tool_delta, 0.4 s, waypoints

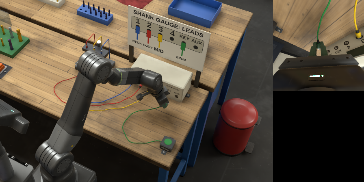R 174 1553 1238, 31 94 13, -40 0 92, 12. Base. Camera 1629, 2 76 65, 100 -3 0

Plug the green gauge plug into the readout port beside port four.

R490538520488499467488 B500500500
